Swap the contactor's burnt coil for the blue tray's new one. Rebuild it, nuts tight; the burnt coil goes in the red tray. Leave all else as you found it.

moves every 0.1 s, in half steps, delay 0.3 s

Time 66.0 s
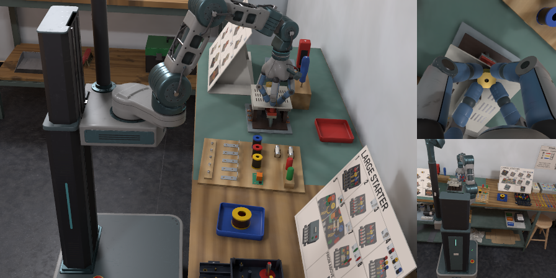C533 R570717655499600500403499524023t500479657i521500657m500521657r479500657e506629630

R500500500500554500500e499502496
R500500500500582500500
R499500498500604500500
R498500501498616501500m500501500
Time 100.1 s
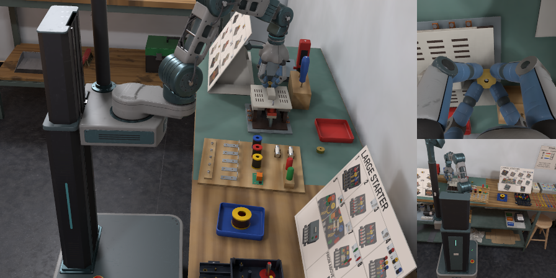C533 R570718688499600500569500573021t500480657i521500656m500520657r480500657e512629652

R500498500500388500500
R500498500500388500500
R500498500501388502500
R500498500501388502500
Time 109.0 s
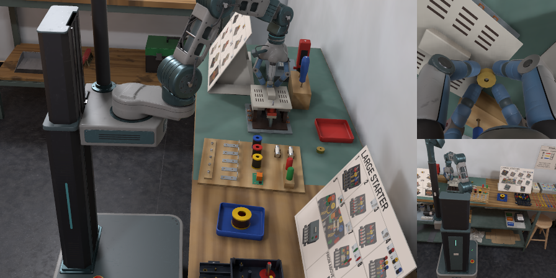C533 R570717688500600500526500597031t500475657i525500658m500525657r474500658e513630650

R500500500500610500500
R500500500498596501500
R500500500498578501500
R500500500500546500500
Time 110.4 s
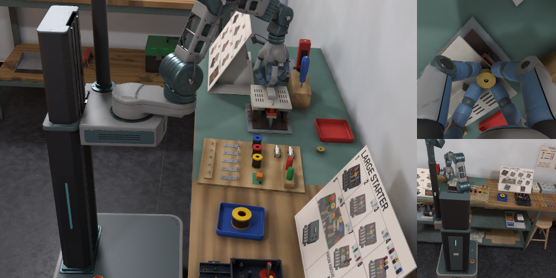C533 R570717688500600500600500503026t500478657i522500658m500523657r478500657e512629653

Rt500509495i484500492m500487493r515500493
Rt500512493i480500489m500482490r519500490
R500500500500484500500m500483491
R500500500500456500500i481500490
R500498500500426500500t500511495
R500498500500404500500
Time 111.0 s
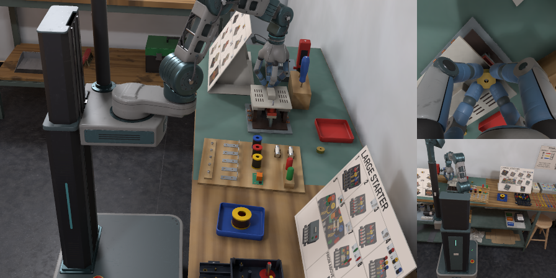C533 R570718688499600500600501504020t500480657i519500657m500520657r480500657e512629653

R502498499500392500500
R502498499502388499500
R500498500503388501500
R502498499501388502500
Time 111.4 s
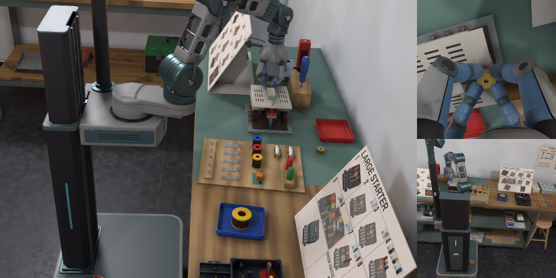C533 R570718688500600500582500558020t500480657i519500657m500520657r480500657e512629652

R500500500500388500500
R500498500502388499500
R500498500502388499500
R500498500500388500500
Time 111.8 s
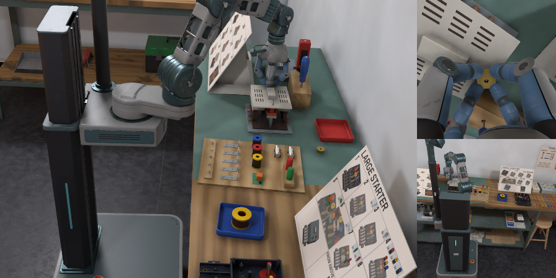C533 R570717688499600500514500599020t500480657i519500658m500520657r480500657e513630651

R500498500500388500500
R500500500500388500500e502510492
R500498500502388499500
R500498500503388501500
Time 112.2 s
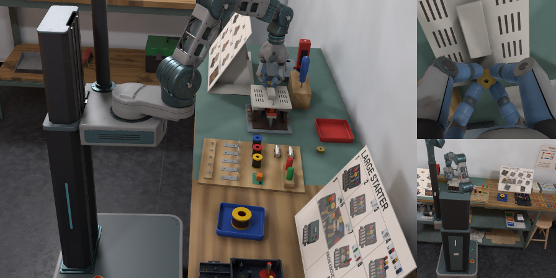C533 R570717688500600500438500578020t500480657i519500658m500520657r480500657e513631650

R500500500501396502500
R500498500500412500500
R500498500502438499500
R500498500500470500500
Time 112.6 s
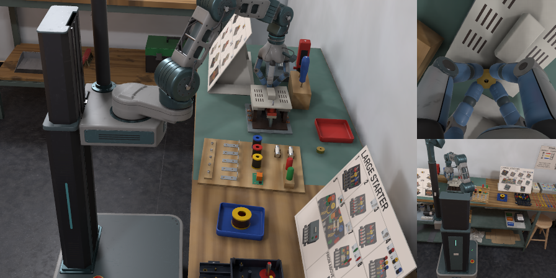C533 R570717688499600500400499509020t500480657i519500657m500520657r480500657e513632648

R500498500500492500500
hold
hold
R500500500500504500500t500505498i490500496m500491496r509500496
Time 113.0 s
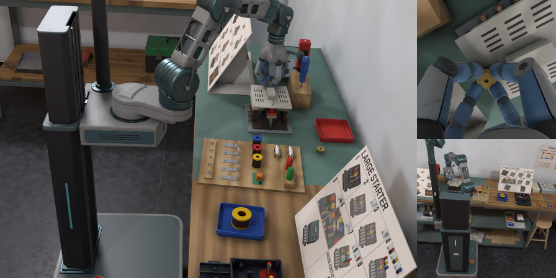C533 R570717688499600500404499472020t500480657i519500657m500520657r480500657e513633648

R500498500500508500500t500501500i501500500m500501500r501500500
R500498500500508500500t500498500i502500500m500502500r498500500
R500500500500512500500t500496500i504500500m500504500r496500500
R500500500500528500500
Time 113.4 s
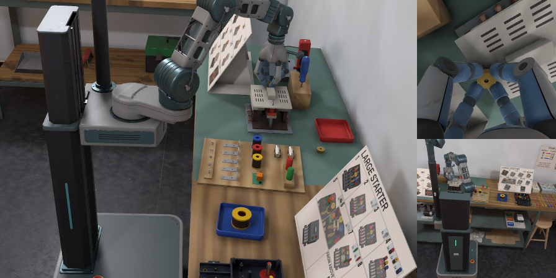C533 R570717688500600500403500474021t500480657i520500658m500520657r480500657e513633648

R500500500500550500500m500501500
R500500500500578500500i502500500m500501500
R500500500500598500500t500499500r499500500
R500500500498608501500m500501500
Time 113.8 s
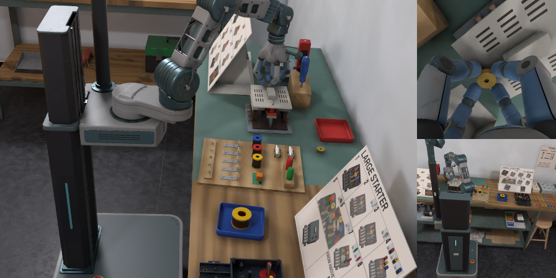C533 R570717688500600500401500489029t500476657i524500658m500524657r476500658e513632648

R500500500498612501500
R498500501497612499500
R499500498497612499500
R500500500500612500500
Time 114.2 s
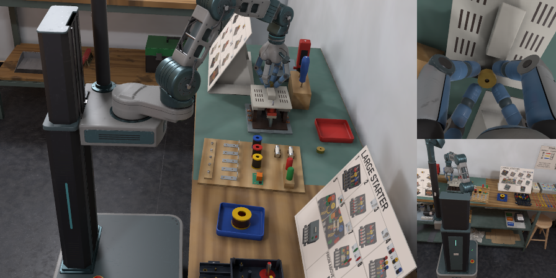C533 R570717688500600500418499557031t500475657i525500658m500525657r475500658e513631649

R500500500500612500500e500500500
R500500500500612500500
R499500498500612500500
R500500500498612501500
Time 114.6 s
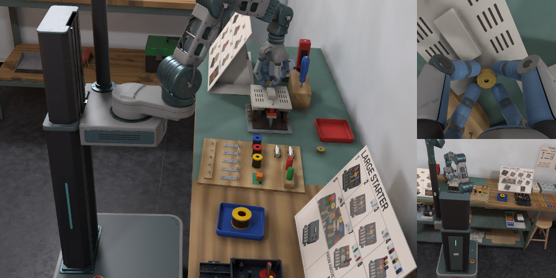C533 R570717688500600500485500599031t500475657i525500658m500525657r475500658e513630650

R500500500498612501500
R500500500500612500500
R500500500499608498500
R500498500500596500500
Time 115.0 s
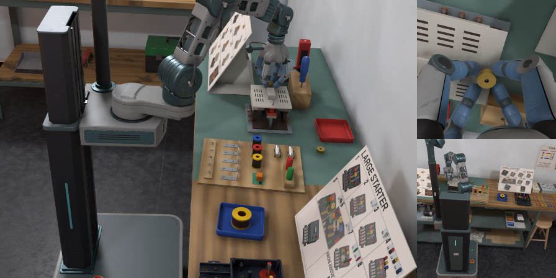C533 R570717688499600500562500578031t500475657i525500658m500525657r475500658e512630651

R500498500500578500500
R499500498500546500500
hold
hold
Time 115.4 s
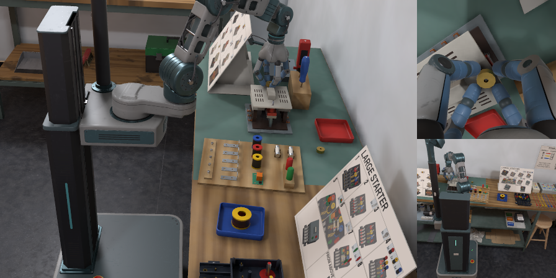C533 R570717688500600500599500516031t500475657i525500658m500525657r475500658e512629652

Rr499500500
hold
Rt500504500i494500499m500496500r504500500
hold
Rt500504500i494500499m500496500r504500500
Rt500504500i500500499m500495500r505500500
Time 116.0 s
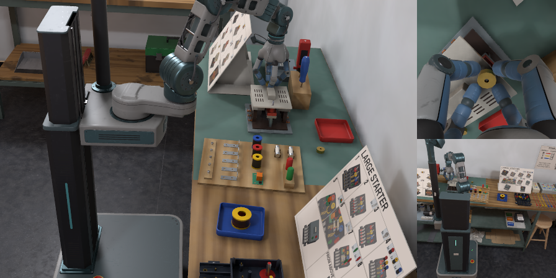C533 R570717688500600500600500503031t500475657i525500658m500525657r475500657e511629653

Rt500502499i495500498m500496498r504500498
Rt500506496i488500494m500489494r511500494
Rt500507496i485500494m500487494r512500494
Ri487500494m500488494
R500498500500484500500
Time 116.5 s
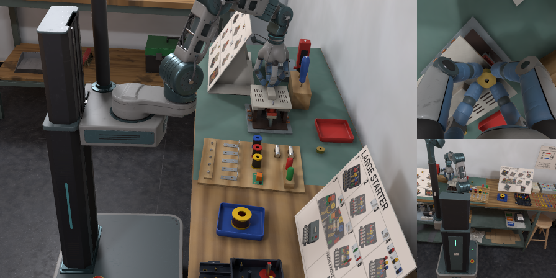C533 R570717688500600500600500503023t500479658i522500657m500522658r479500658e511629653

R500498500500456500500
R500498500500426500500m500489495
R500498500500404500500t500507497i487500494m500488494r512500494
R500498500500392500500t500508496i485500493m500486493r514500493
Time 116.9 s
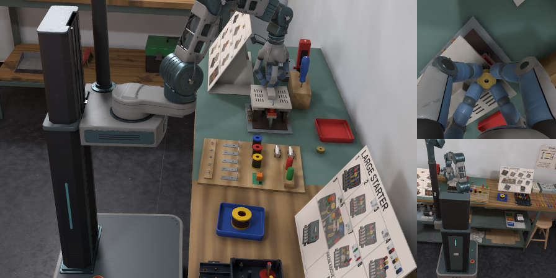C533 R570717688500600500600500508022t500480656i520500657m500521657r480500657e511629653

R500498500501390502500t500509496i483500492m500485492r516500492
R500498500501388502500t500510495i483500491m500484492r517500491
R500498500500388500500
R500498500502388499500e502508489
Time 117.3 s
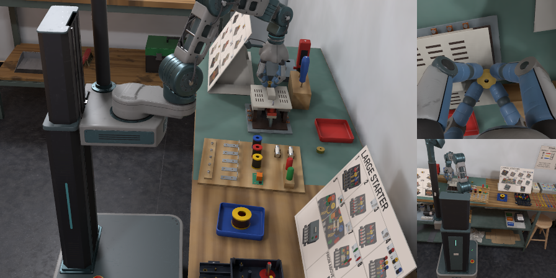C533 R570717688500600500575500566021t500480656i520500657m500520657r480500657e512629652

R500498500502388499500
R500498500500388500500
R500498500500388500500
R500498500501388502500
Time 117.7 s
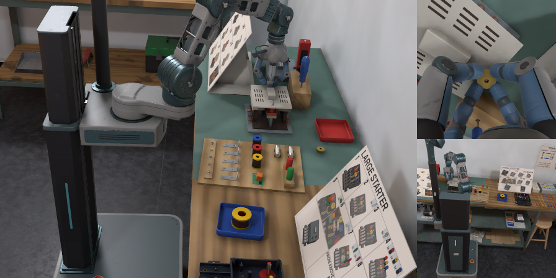C533 R570717688500600500504500600021t500480656i520500657m500520657r480500657e513630650

R500498500503388501500
R500498500502388499500
R500498500502388499500
R500498500500396500500
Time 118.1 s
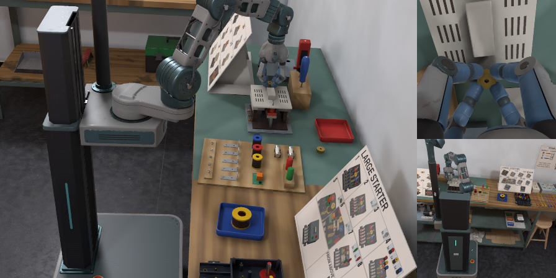C533 R570717688499600500430500572021t500480656i520500657m500520657r480500657e513632649

R500498500500410500500
R500498500502438499500
R500498500502472499500
hold
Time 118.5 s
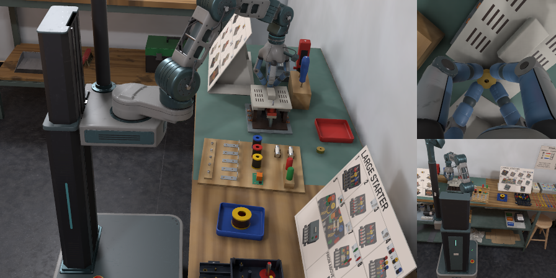C533 R570717688499600500400499500021t500480656i520500657m500520657r480500657e513632649

R500498500500500500500t500505498i488500495m500489495r511500495
hold
Rt500504498i491500496m500492496r508500496
R500498500500504500500t500502500i497500499m500497499r503500499
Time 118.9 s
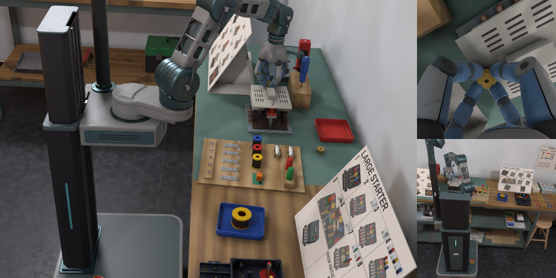C533 R570717688500600500404500472021t500480656i520500657m500520657r480500657e513632648

R500498500500506500500t500499500i501500500m500501500r499500500
R500500500500508500500t500498500i502500500m500502500r498500500
R500500500500512500500t500498499
R500500500500526500500
R499500498500546500500t500500499
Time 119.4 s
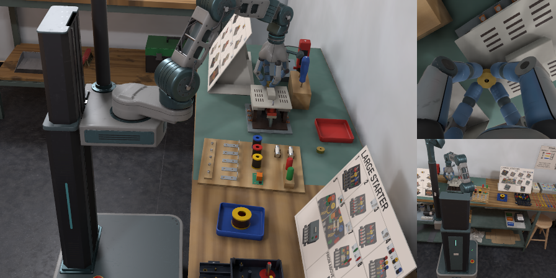C533 R570717688500600500403500475025t500479657i522500658m500522657r478500657e513632648

R499500498500574500500
R500500500498596501500t500501500i500500499
R500500500498604501500
R500500500498606501500t500499501i502500500m500501500r499500500e500500500
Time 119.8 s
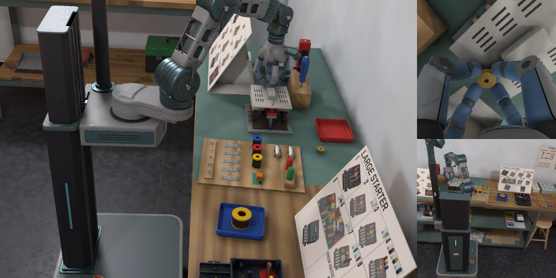C533 R570717688500600500400500501027t500477656i523500657m500523657r477500657e513632648

R500500500499606498500t500498501
R500500500499606498500m500501500
R500500500500608500500r499500500
R500498500500608500500i501500500m500501500
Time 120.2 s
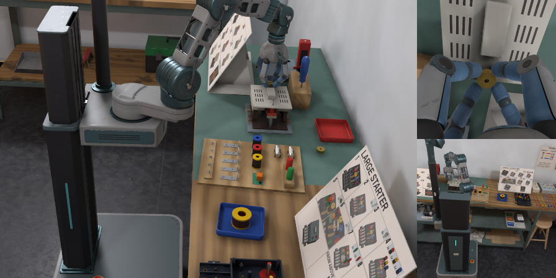C533 R570717688500600500428500569027t500477656i523500657m500524657r477500657e513631649

R499500498498606501500t500499500r499500500
R498500501498606501500
R501500502500606500500t500499500
R502500499500606500500t500499500
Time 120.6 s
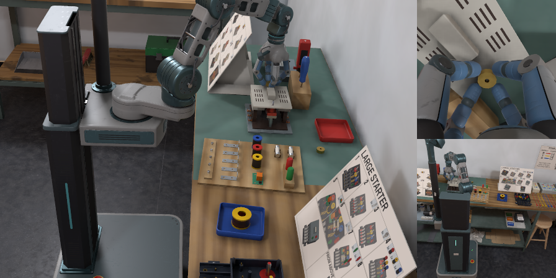C533 R570717688500600500497500600029t500476657i525500657m500525657r476500657e512631650

R500500500500606500500t500499500e501498502
R500500500498604501500t500500501
R499500498500592500500
R500500500500574500500
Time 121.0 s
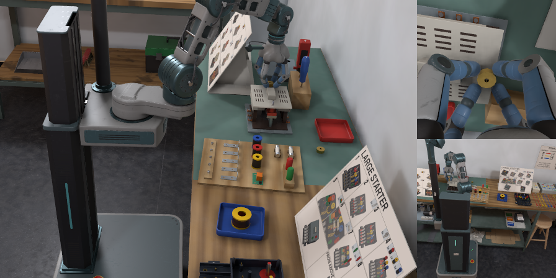C533 R570717688500600500568500574031t500475657i525500657m500525657r475500657e512630651

R500500500500544500500
hold
hold
hold
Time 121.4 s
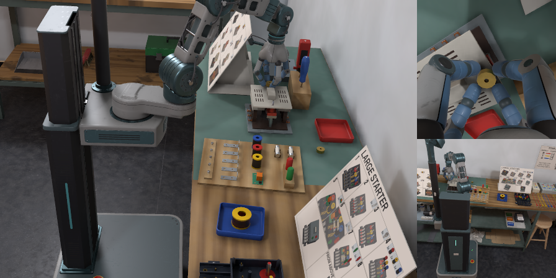C533 R570717688500600500598500521031t500475658i525500657m500525657r475500657e512629652

Rt500505499i496500500m500496500r504500500
Rt500505499
Rt500505500i496500500m500496500r504500500
Rt500499500i501500500m500496500r504500500
Rt500502499i496500499m500496499r503500499
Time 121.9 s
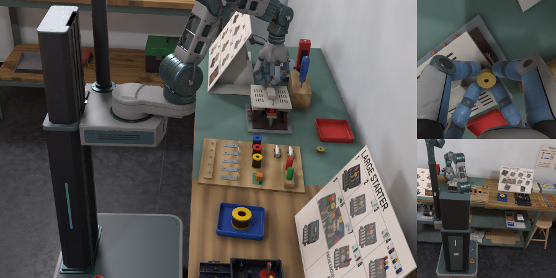C533 R570717688500600500598500519027t500477657i523500657m500523657r477500657e512629652

R500500500t500507496i489500495m500490495r510500495
Rt500509496i487500494m500488494r512500494
hold
R500498500500486500500
R500498500500458500500i488500494m500488494
R500498500500430500500r512500494
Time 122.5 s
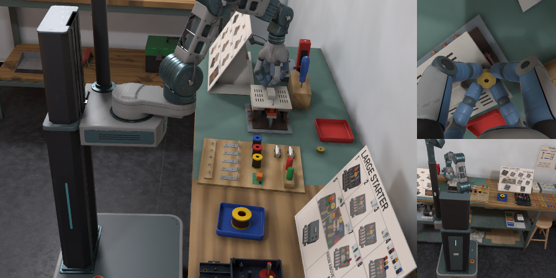C533 R570717688500600500598500519022t500479657i521500657m500520657r480500657e512629652

R500498500500408500500t500509496i487500493m500487493r513500493
R500498500500398500500t500510496i485500493m500485493r515500493
R500498500502394499500t500510495i484500492m500484492r516500492
R500498500503392501500
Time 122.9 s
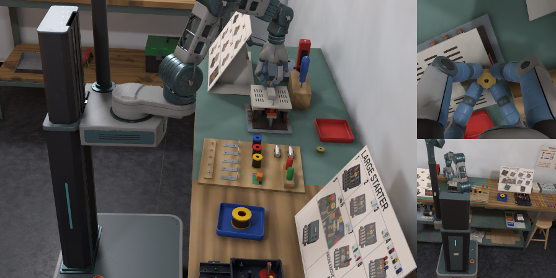C533 R570717688499600500589500545022t500479657i521500657m500520657r480500657e512629652

R500498500501392502500t500510495
R500498500500394500500
R500498500502394499500
R500498500502392499500
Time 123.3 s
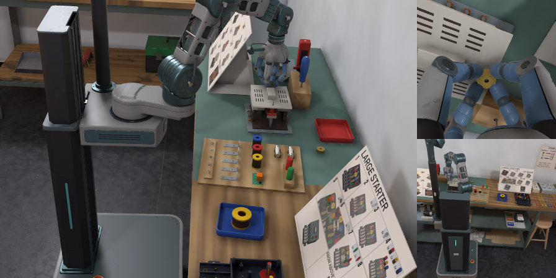C533 R570717688500600500534500594021t500480656i521500656m500520657r480500657e512630651

R500498500500392500500
R500500500500394500500
R499500498500394500500
R499498498500394500500
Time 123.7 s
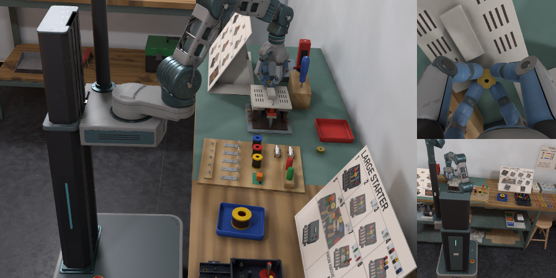C533 R570717688500600500458499591021t500480656i521500656m500520657r480500657e513631650

R500498500500394500500
R500500500501402502500e503510491
R500500500503414501500
R501498497502440499500
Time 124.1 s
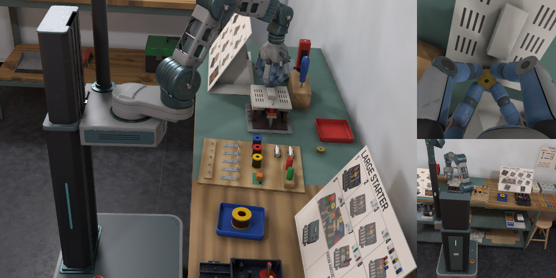C533 R570717688500600500406500535021t500480656i521500656m500520657r480500657e513631649

R500496500500472500500
R500494500
hold
hold
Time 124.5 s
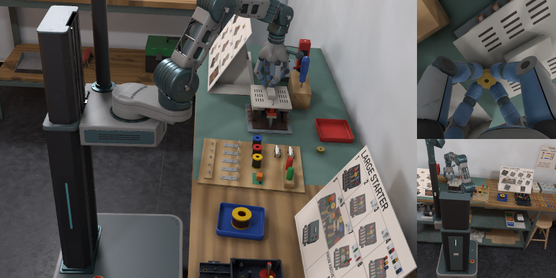C533 R570717688500600500403500475021t500480656i520500656m500520657r480500657e513633648

hold
R500492500
R499480498
R493462493500506500500
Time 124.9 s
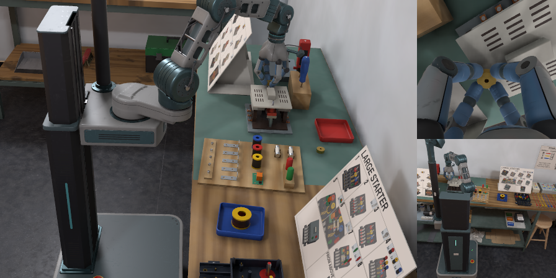C533 R570716688499600500404499472021t500480656i520500656m500520657r480500657e513633648

R483452482500514500500
R459456457500524500500
R434472431500534500500
R419492415500544500500
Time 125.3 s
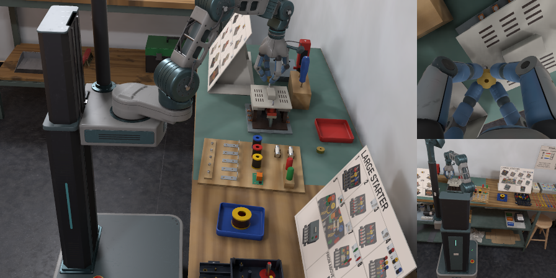C533 R569711687500600500403500475021t500480656i520500656m500520657r480500657e512632647

R413508409500550500500
R411518408498554501500
R410522406499558503500
R413534409499558503500
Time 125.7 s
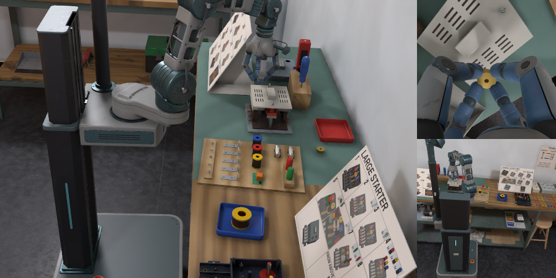C533 R555707672501600501400501502021t500480656i520500656m500520657r480500657e499626635

R418550418499556503500
R433576432498554501500
R450596447498550501500
R467602465499542503500
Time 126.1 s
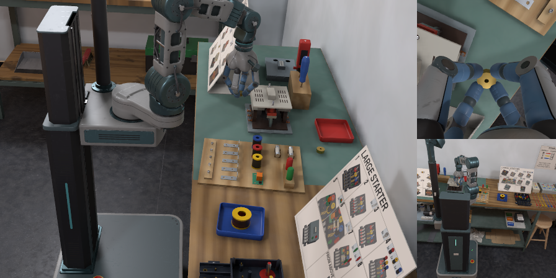C533 R537713654500600500409500542021t500480656i520500656m500520657r480500657e481623620

R482594481501534502500e537508511
R492574491500522500500i484499492m501484491r516499492e538516510
R495552496499512498500i484499492m501483491r516499492
R498532501i484499493m501484492r516499492
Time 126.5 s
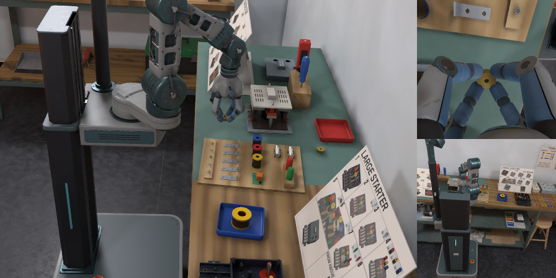C533 R527732644499600500428499570021t500480656i520500656m500520657r480500657e477623616

R501522502500502500500i484499493m501484492r516499492
Ri484499493m501484492r516499492
Ri484499492m501484492r516499492
Ri484499492m501484492r516499492
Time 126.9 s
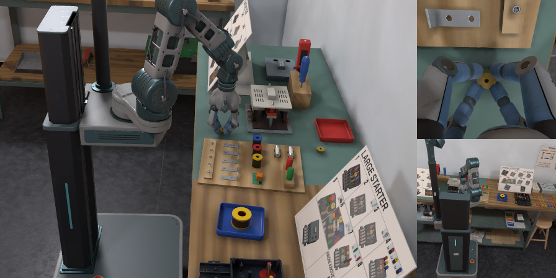C533 R526743643500600500434500575021t500480656i520500657m500520657r480500657e483625619

Rt500509496i484499492m501484492r516499492
R500500500i484498492m501484492r516498492
Rt500505498i492499496m501492496r508499496
Rt500501500i499500500m500501500r501500500
Rt500498500i502500500m500502500r498500500
Rt500496500i504500500m500504500r496500500
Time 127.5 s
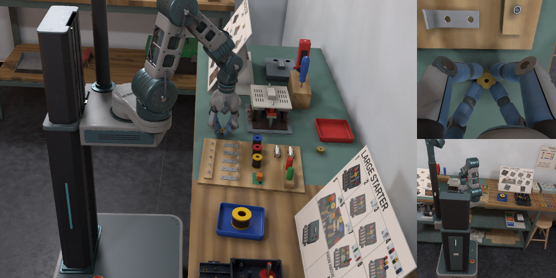C533 R526744643500600500435500576021t500480656i520500657m500520657r480500657e484625619

Rt500489500i511500500m500510500r489500500
Rt500485500i515500500m500515500r484500500
Ri512500500m500512500r488500500
Rt500494500r493500500
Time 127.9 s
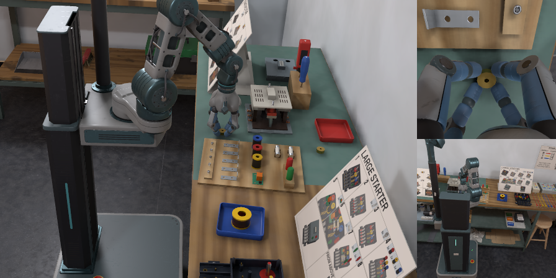C533 R526744643500600500434500576028t500476657i524500657m500524657r477500657e484625619

hold
hold
R500492500
R500476500
R500456500
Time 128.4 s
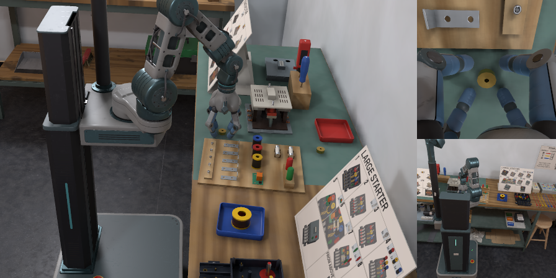C533 R526744643500600500434500576055t500463657i537500657m500537657r463500657e484625619

R500436500
R504420502
R509408506500498500500
R528408517
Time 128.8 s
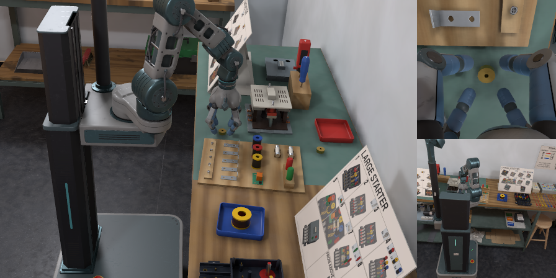C533 R526739643500600500434500576056t500463657i538500657m500537657r463500657e481624617

R555414535500496500500
R581434552499496503500
R597462565499496503500
R605486569498494501500
